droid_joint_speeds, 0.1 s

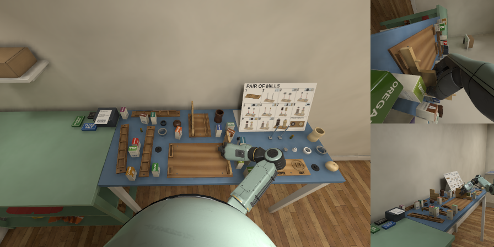R joints 42 16 88 59 -102 -139, 577 -186 68, 70 10 -71, -10 99 4, 15, tips 18 37 149, 31 70 150, 8 72 150, -14 51 68. Torso joints 720. Base. Head 5 50. Camera 106 6 835, 64 5 -77, 8 -100 0

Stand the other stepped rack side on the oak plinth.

[0.00, 0.00, 0.00, 0.00, 0.00, 0.00, 0.71, 0.001, -0.034, 0.000, 0.000, 0.032, -0.001, 0.000, 0.032, 0.000, 0.000, -0.008, 0.020, 0.000, 0.000, 0.000, 0.00, 0.00, 0.00]
